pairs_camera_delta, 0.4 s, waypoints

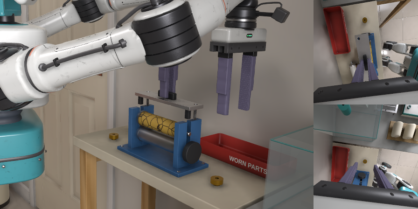R 165 4 835, -3 97 23, -75 13 -65, 62. L 28 -32 1026, -4 97 23, -75 12 -65, 14. Base. Camera 1201, 3 -97 -23

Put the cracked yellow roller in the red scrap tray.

R: position x=-50 y=-18 z=+68 rotation rx=-0.1 ry=-0.5 rz=-0.2 | L: position x=-39 y=-45 z=+10 rotation rx=+0.2 ry=-0.6 rz=-0.5 grip=-14 | base forward=+0 left=+0 turn_left=+0.0
